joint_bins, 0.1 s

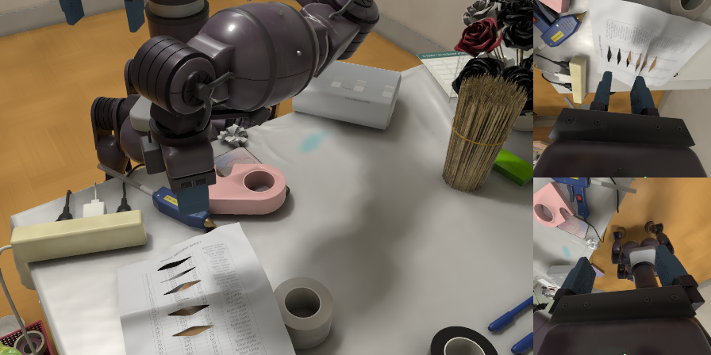R joints 110 32 -69 108 -87 94 -80, 522 87 299, 0 0 -100, 0 -100 0, 94. L joints 74 52 -34 76 65 -102 152, 772 303 196, 1 0 -100, 85 53 1, 32. Torso joints 154. Camera 1212 503 658, -72 -16 -68, -22 97 0

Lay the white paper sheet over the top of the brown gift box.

done
